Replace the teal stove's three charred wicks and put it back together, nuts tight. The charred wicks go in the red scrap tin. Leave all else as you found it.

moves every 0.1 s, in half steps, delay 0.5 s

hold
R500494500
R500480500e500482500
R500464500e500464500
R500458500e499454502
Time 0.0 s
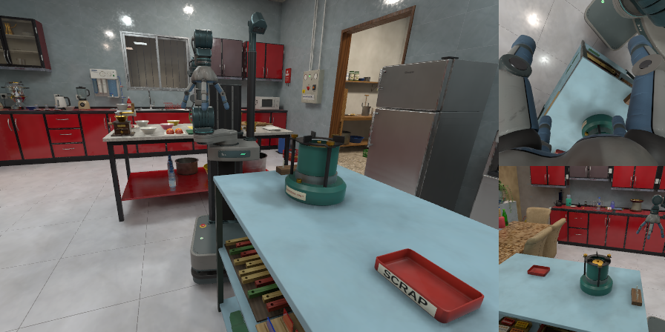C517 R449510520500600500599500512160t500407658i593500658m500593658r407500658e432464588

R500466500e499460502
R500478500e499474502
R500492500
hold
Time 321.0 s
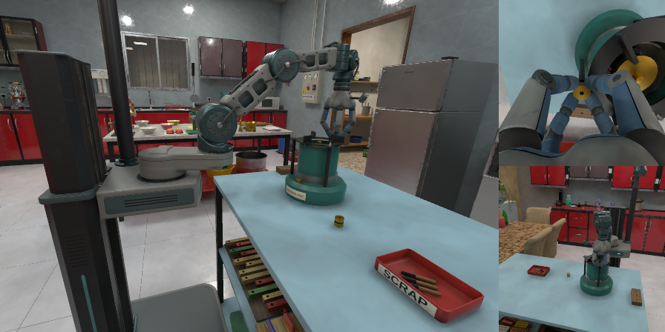C517 R582532481500600500409500542019t500481657i519500657m500519657r481500657e519477450

R502498501500614500500e496498533
R500500500500614500500
R500500500500614500500
R500500500498614499500
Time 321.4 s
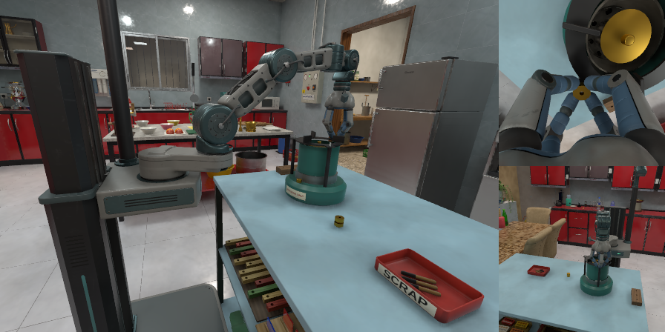C517 R581532481500600500466500594018t500482657i518500657m500519657r481500657e516476451

R500500500498614499500
R500498500498616499500
R500498500500616500500
R500498500500614500500
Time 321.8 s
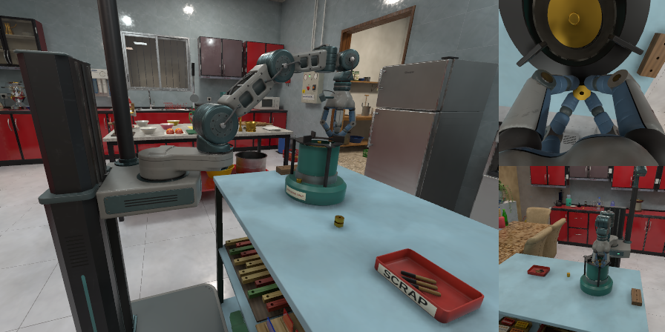C517 R581532481500600500546500589018t500482657i518500657m500519657r481500657e516477457

R500498500500614500500
R500498500498616499500
R500498500498616499500
R500498500501614498500
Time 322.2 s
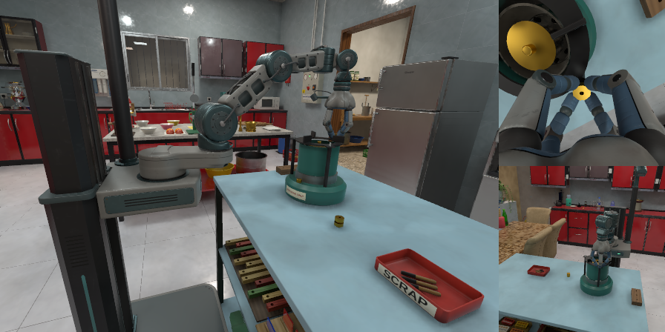C517 R581532481500600500597500526018t500482657i518500657m500519657r481500657e516476463

R498498499501614498500
R498498499500616500500
R498498499500616500500
R498498499500616500500
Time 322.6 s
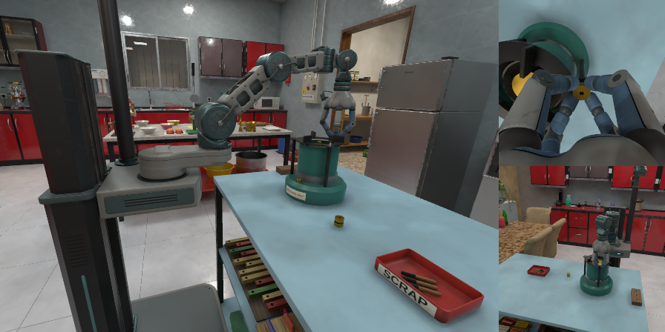C517 R581532481500600500584500447018t500482657i518500657m500519657r481500657e515476465

R498498499500614500500
R498498499500606500500
R498498499500596500500t500515493i477500487m500476487r523500487
R498498499500572500500t500506498i491500496m500491496r509500496
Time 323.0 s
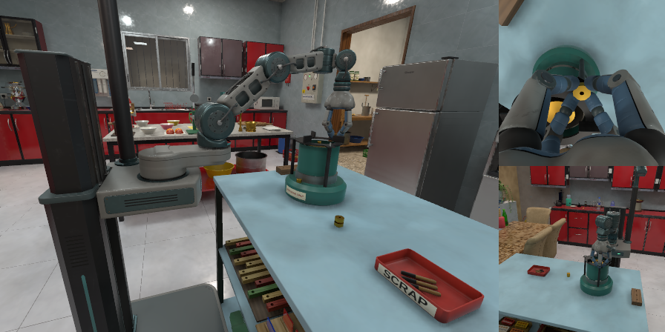C517 R582532481500600500518500402018t500482657i518500657m500519657r481500657e515476466

R498498499500546500500t500499500i501500500m500501500r499500500
R499498502500510500500t500497500i503500500m500503500r497500500
R499500502500478500500t500496499i504500499m500505499r496500499
R498500499500444500500t500493499i506500499m500506499r493500499
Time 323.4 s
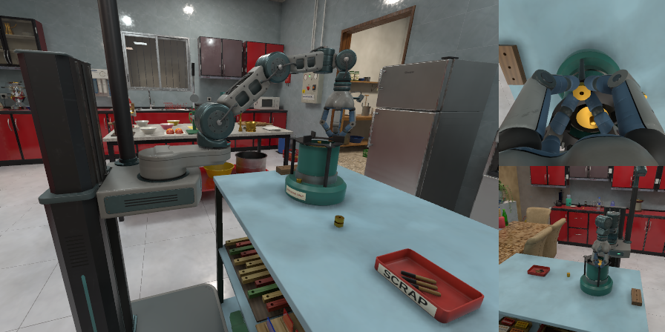C517 R582533481500600500443500418018t500482657i518500657m500519657r481500657e515476467

R500500500500418500500t500495500i506500500m500505500r495500500
R500500500500400500500i504500501m500503501r497500501
R500500500500390500500
R500500500500384500500
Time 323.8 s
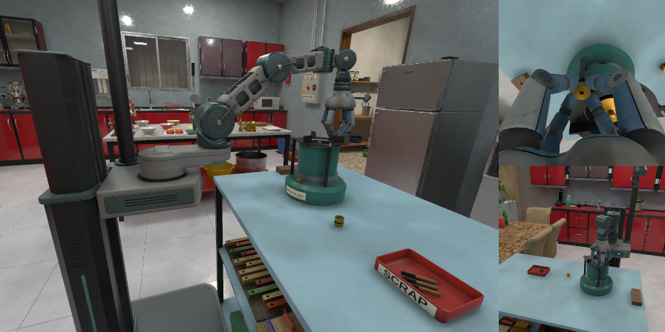C517 R582532481500600500425500434024t500479657i521500658m500522658r478500657e515476467

R500500500500384500500
R499500497500386500500
R500500500500386500500
R500500500500384500500
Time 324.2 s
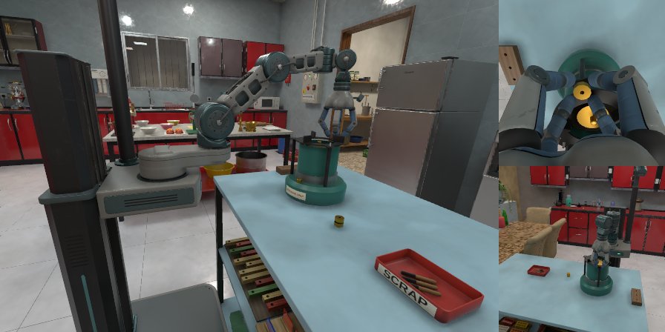C517 R581532481500600500476500403035t500473657i527500657m500527657r473500657e515476467

R500500500500384500500e500498489
R499500497500384500500
R499500497500384500500
R500500500500386500500
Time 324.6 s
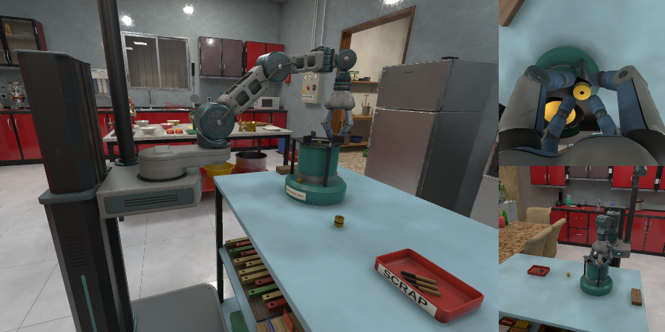C517 R581532481500600500555500417035t500473657i527500658m500528658r473500658e515476466

R499500502500386500500
R501500498500386500500
R501500498500384500500
R500500500500384500500
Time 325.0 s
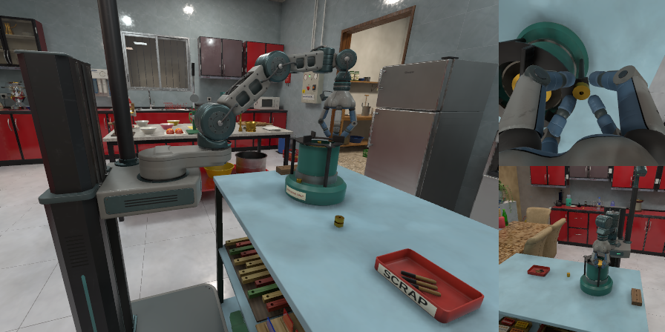C517 R581532481500600500599500485035t500473657i527500658m500528658r473500658e515476464

R500500500500386500500
R500498500500386500500
R500498500500386500500
R502498501500388500500
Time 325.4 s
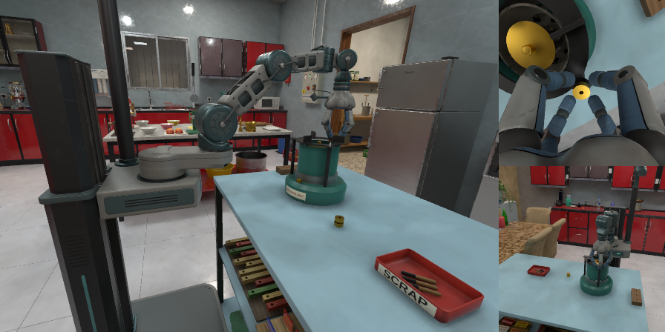C517 R582532481500600500578500562035t500473657i527500658m500528658r473500658e515476459

R502498501500390500500
R503498499500390500500
R501498498500388500500
R501502498500394500500
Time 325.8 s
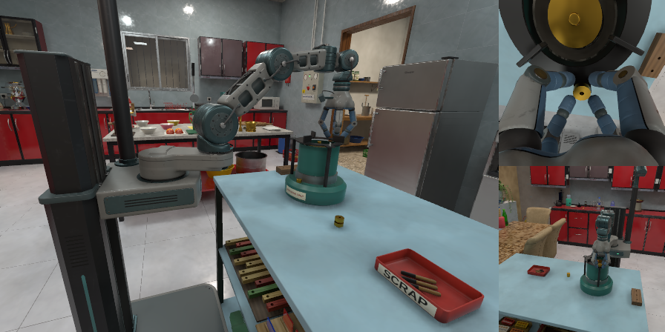C517 R581533481500600500507500600035t500473657i527500658m500528658r473500658e515475453

R499502502500404500500t500503500i496500500m500496500r504500500
R497502503500426500500t500504500i494500500m500494500r505500500
R498500499500452500500t500505500i494500500r505500500
R501500498502476501500t500505500i494500500m500494500r505500500
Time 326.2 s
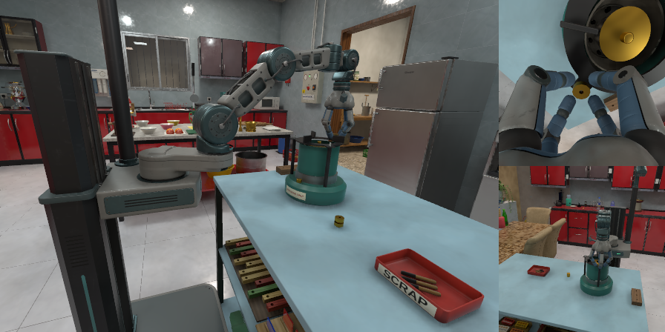C517 R582532481500600500433500574035t500473657i527500658m500527658r473500658e518477449

R500500500t500505500i494500500m500494500r505500500
Rt500505500i494500500m500499500r505500500
R500500500500500500500t500502499i495500497m500496498r504500498
Rt500509495i484500491m500485492r515500492
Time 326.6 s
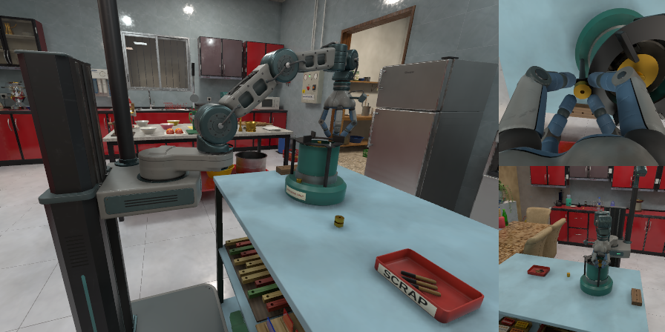C517 R581532481500600500402500521028t500476657i523500658m500524658r476500658e519477449

R500500500500506500500t500515491i475500485m500475486r524500486
R500500500500520500500t500514492i477500487m500478488r521500488
R499498502500542500500t500513494r520500489
R499498502500568500500t500512494e501504494
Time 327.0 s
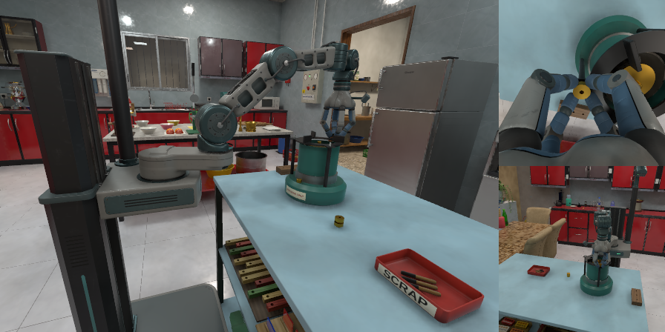C517 R581532481500600500401500514022t500480658i520500659m500521659r479500658e518475450

R499498502500590500500t500513493i477500487m500478488r521500488
R500498500500604500500t500516492i474500485m500475486r524500486e496504498
R500498500498612499500t500517491i471500483m500472484r527500484e497508497
R500498500500614500500t500518490i470500481m500471482r528500483e497510501
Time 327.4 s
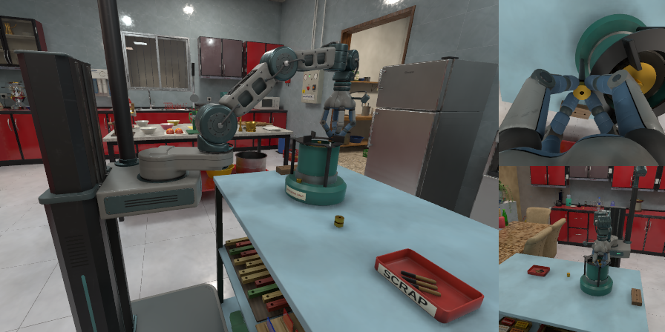C517 R581532481500600500403500523019t500481656i519500658m500519657r481500657e518475451

R500498500500616500500
R499498502500616500500e491496529
R499498502500614500500
R500498500500614500500
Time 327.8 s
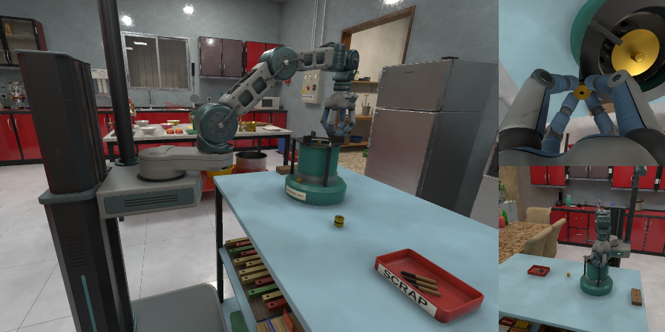C517 R581532481500600500437500578019t500481657i519500658m500519657r481500657e517476450

R500498500498614499500
R500498500498614499500
R499498502499614497500
R500498500501614498500
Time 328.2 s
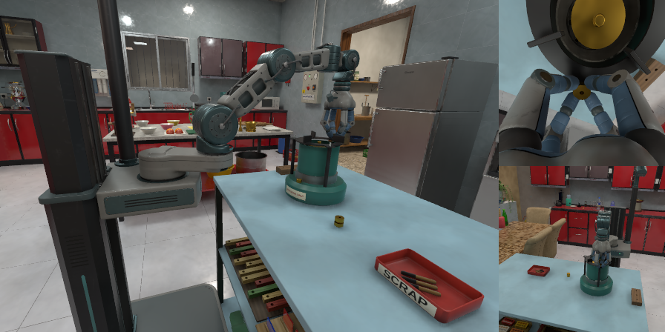C517 R582533481499600500515500599018t500481656i519500658m500519657r481500657e516477454

R500498500500614500500
R499498502500616500500
R499498502498616499500
R500498500500614500500
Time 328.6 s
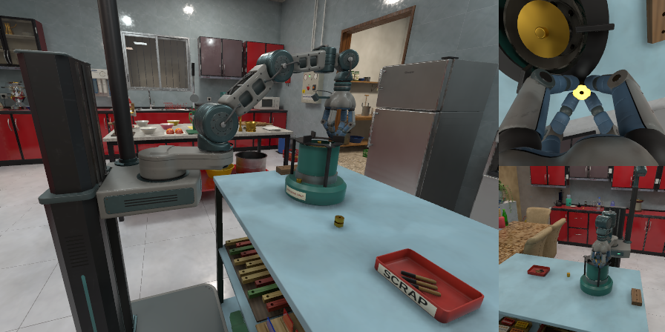C517 R582533481500600500583500556018t500481656i519500657m500519657r481500657e516477460

R500498500500614500500
R500498500500614500500
R500496500500614500500
R500496500500616500500
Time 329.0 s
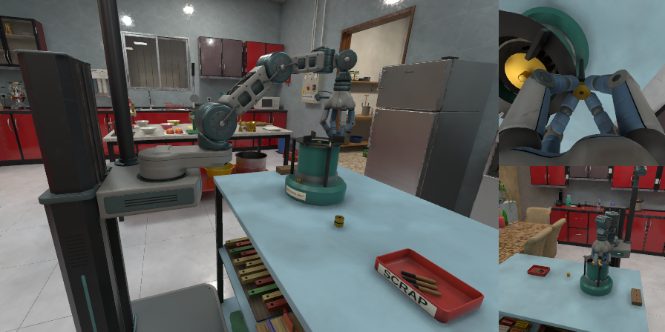C517 R582533481500600500597500476018t500481656i519500657m500519657r481500657e515477465

R499496502500616500500
R499496502500616500500
R500496500501612498500
R500496500501602498500
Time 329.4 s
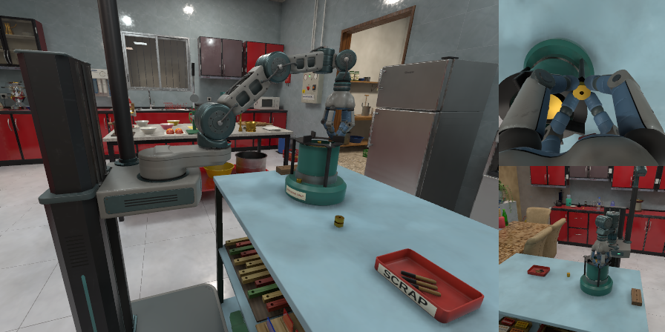C517 R582533481500600500549500413018t500481656i519500657m500519657r481500657e515476466

R500496500500586500500t500511495i481500490m500482491r518500491
R499496502500562500500t500502500i497500499m500497499r503500499
R499496502500532500500t500498500i502500500m500502500r498500500
R499496502500498500500t500496500i504500500m500504500r496500500
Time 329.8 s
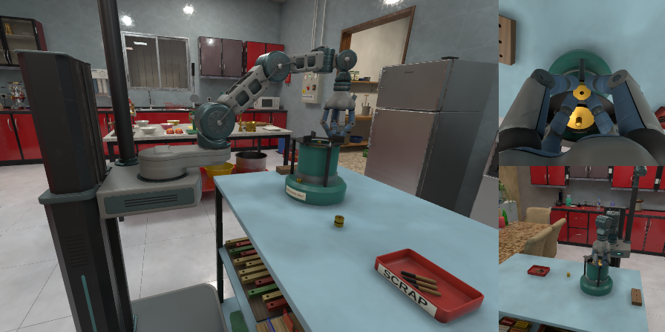C517 R582533481500600500469500405018t500481656i519500657m500519657r481500657e515476466

R498498499500464500500t500494499i507500499m500506499r494500499
R499500497500434500500t500494500i506500499m500506499r494500500
R500500500500410500500t500497500r496500500
R500500500500394500500t500499501i501500500m500502500
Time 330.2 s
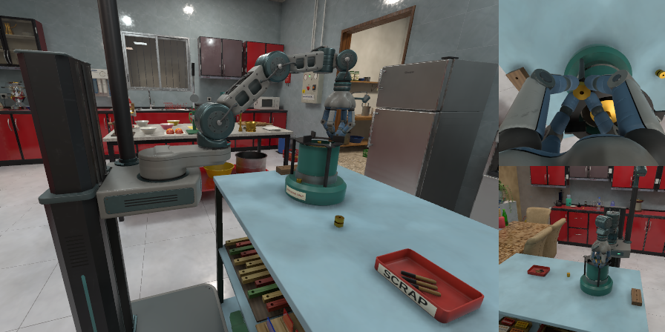C517 R581532481500600500424500435021t500480657i520500658m500520658r480500658e515476466

R501500498500388500500
R501500498500386500500
R500500500502386501500e504506502
R500498500502384501500
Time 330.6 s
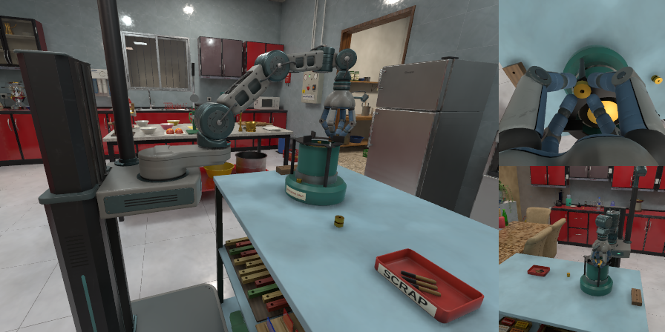C517 R581532481500600500448500414033t500474657i527500657m500526657r474500657e514475466

R499500502500384500500
R498500499500384500500e502502495
R498500499502386501500
R500502500500384500500
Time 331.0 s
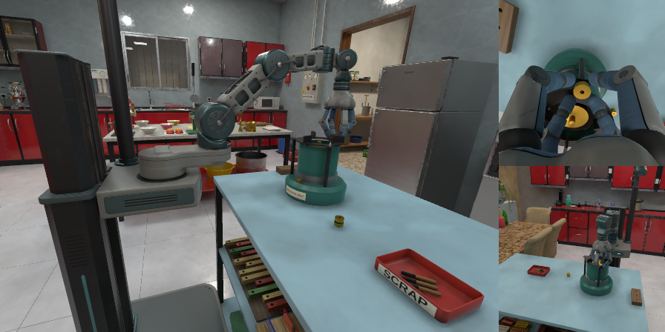C517 R582532481500600499525499403035t500473657i527500657m500528657r473500657e514475465

R501502498500384500500
R498500499500384500500
R500500500500386500500
R500500500500386500500
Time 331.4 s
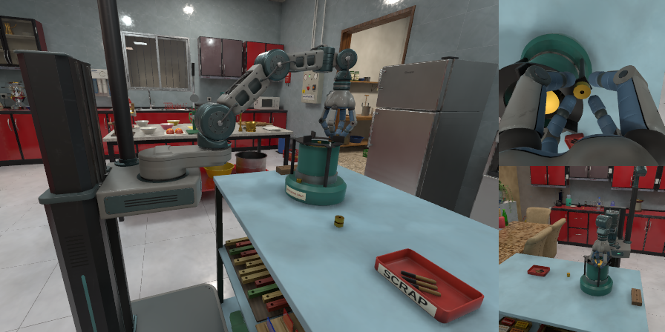C517 R581532481500600500588500453035t500474657i527500657m500528657r473500657e515476464

R500498500500386500500
R500498500502386501500
R502496501502386501500e506504481
R503498497500386500500e501496487
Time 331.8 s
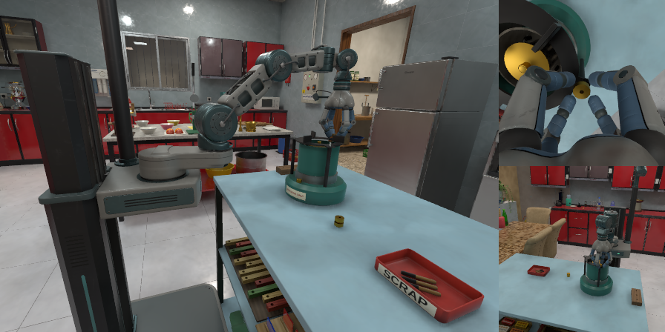C517 R581532481500600500594500534035t500474657i527500657m500528657r473500657e515476459

R502498501500386500500
R501498503500386500500
R501498498500386500500
R501502498500386500500
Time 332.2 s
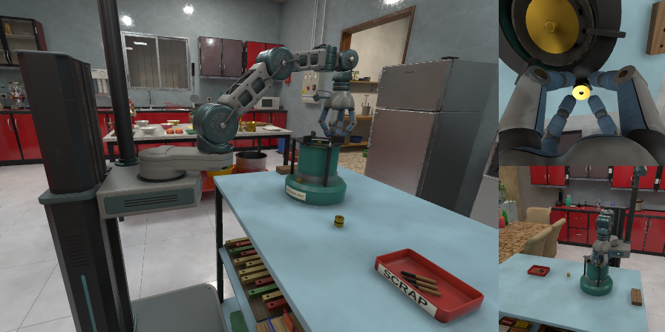C517 R581532481500600500539500592035t500474657i527500657m500528657r473500657e516475453

R497502501500388500500
R497502501500398500500
R498500499500414500500t500505500i495500500m500495500r505500500
R501500498502440501500
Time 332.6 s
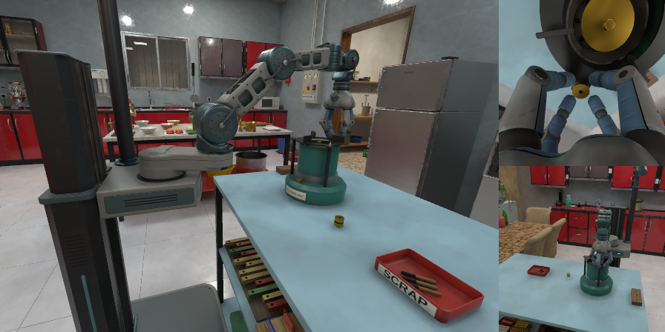C517 R582532481500600500458500591035t500474657i527500657m500528657r473500657e518477450

R499500502502464501500t500505500i495500500m500495500r505500500
R499500502500484500500t500505500i495500500m500495500r505500500
Rt500501500i498500500m500495500r505500500
Ri500500499m500495500r505500500
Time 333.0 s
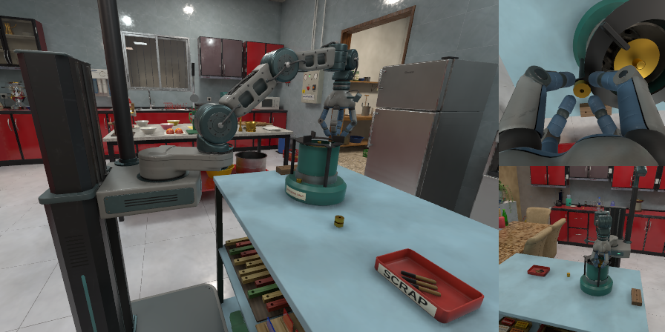C517 R581532481500600499407501537035t500474657i527500657m500527657r473500657e519477450

Rt500506497i491500496m500492496r508500496
Rt500515493i479500490m500482490r518500490
R501500498500512500500t500521489i470500483m500473483r527500483
R498500499500528500500t500520489i471500483m500472483r528500482
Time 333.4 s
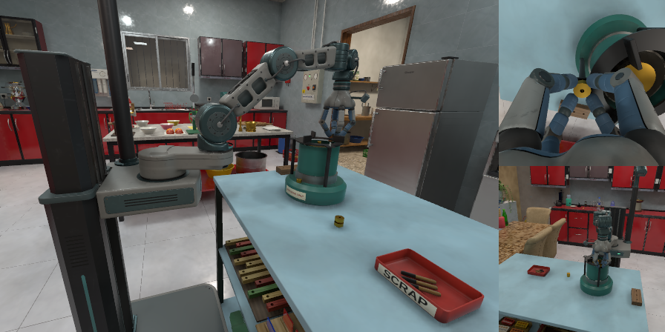C517 R582532481500600500401500514023t500479658i522500658m500521657r479500658e519476451

R498500499500556500500m500473483
R498500499500580500500r527500483
R498500499500598500500
R498500499500610500500
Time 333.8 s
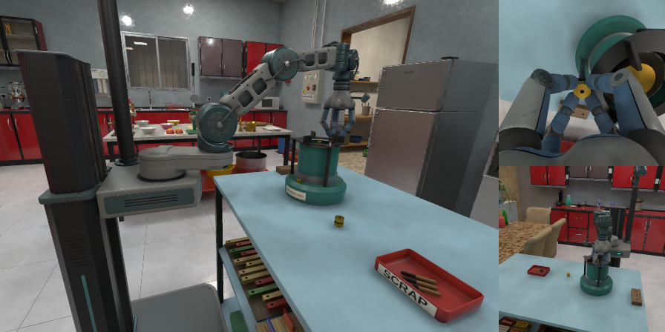C517 R582532481500600500401500515019t500481657i520500657m500519657r481500657e519476450

R498500499500614500500
R498500499500616500500e495504502
R498500499500616500500e499508502
R498500499500616500500e492500518
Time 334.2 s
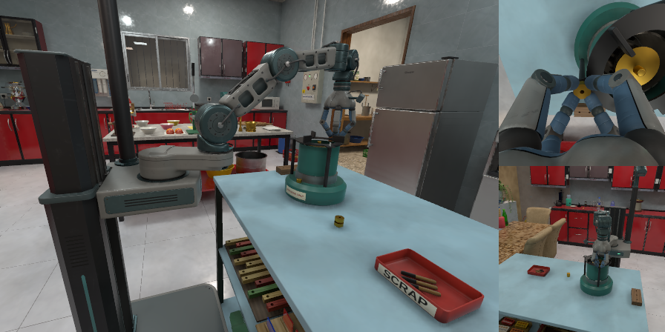C517 R582532481500600500417500556019t500481657i519500657m500519657r482500657e518476449

R498498499500616500500
R498500499500616500500
R498500499500614500500
R497498501500614500500
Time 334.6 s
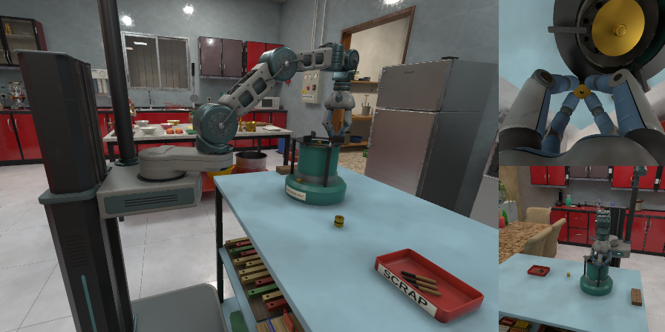C517 R582532481500600500484500599018t500481657i519500657m500519657r482500657e517477450

R499500502500616500500
R499500502498616499500
R499498502498614499500
R499498502500614500500
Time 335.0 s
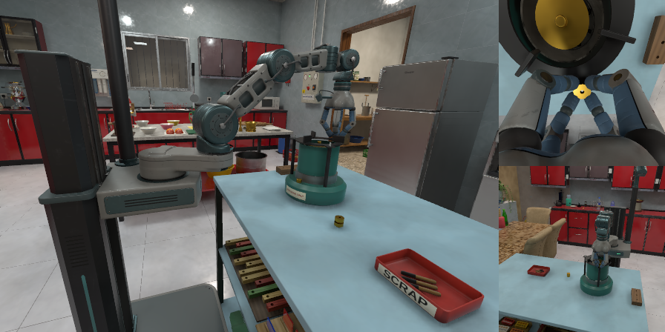C517 R582532481500600500562500579018t500481657i519500657m500519657r482500657e516477455

R500498500500614500500
R500498500500614500500
R500498500498614499500
R500498500500614500500
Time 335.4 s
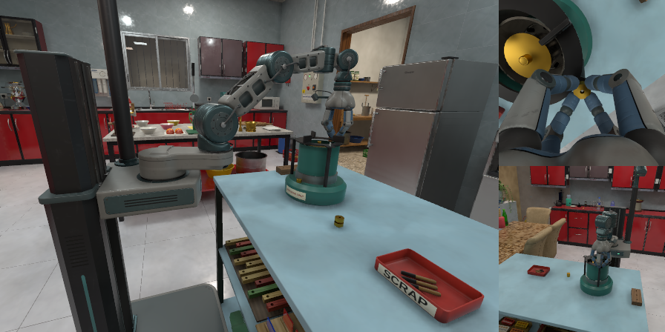C517 R581532481500600500600500507019t500481657i519500657m500519657r482500657e516476462

R500498500500616500500
R500498500500616500500
R500498500498614499500
R500498500500614500500
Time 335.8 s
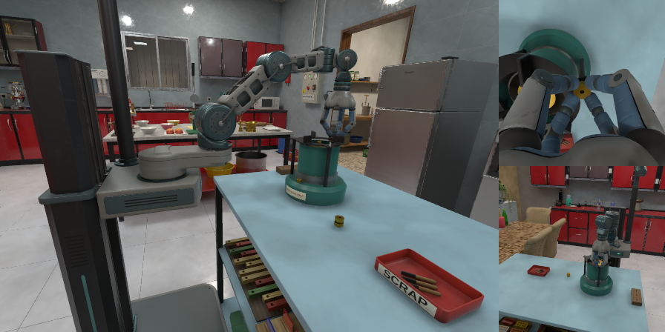C517 R581532481500600500573500432018t500481657i519500657m500519657r482500657e515476465

R500498500501608498500
R500498500500598500500t500516492i476499486m500476486r524499485
R500498500500574500500t500507497i490500495m500490495r511500495
R500498500500550500500t500499500i501500500m500501500r499500500
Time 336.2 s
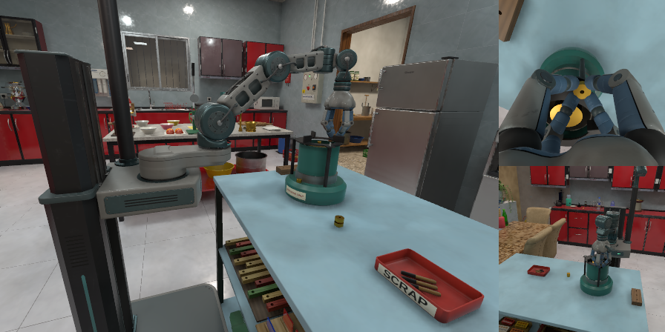C517 R581532481500600500500500400018t500481657i519500657m500519657r482500657e514476466

R500498500500514500500t500497500i503500500m500503500r497500500
R498498499500480500500t500495500i504500500m500504500r496500500
R500500500500446500500t500494500i506500500m500506500r494500500
R500500500500422500500i504500500m500505500
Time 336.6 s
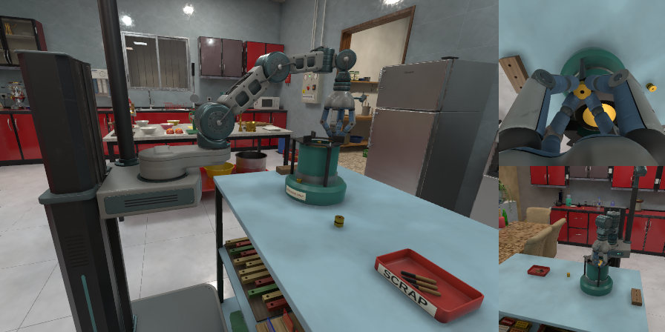C517 R581532481500600500433500426019t500481657i520500657m500519657r482500657e515476466

R500500500500402500500m500503500
R499500497500390500500i501500500
R500500500500386500500r499500500
R500500500500386500500
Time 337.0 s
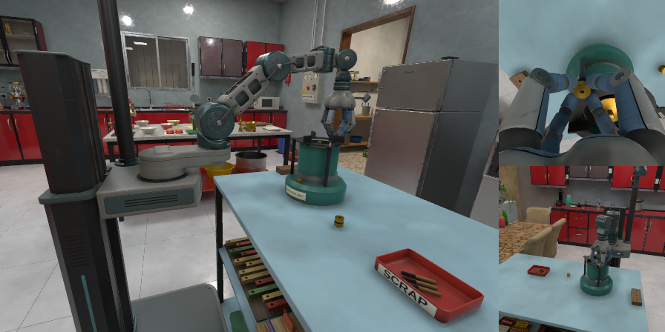C517 R581532481500600500431500428027t500477657i523500657m500523657r478500657e514476466

R500500500500384500500
R498500499500384500500
R500500500502384501500e506506501
R501500498502386501500
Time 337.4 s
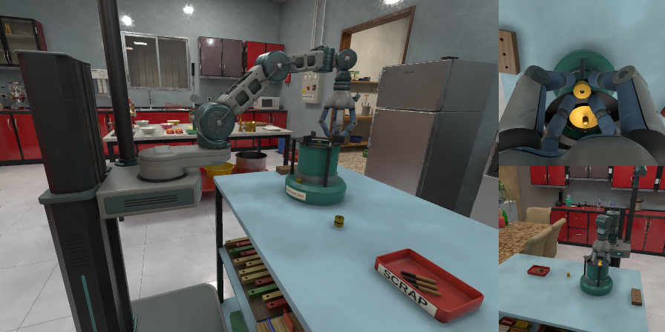C517 R581532481500600500495500400034t500473657i527500657m500527657r474500657e514476465

R500502500500386500500
R498502499500384500500
R498500499500384500500
R500500500500384500500
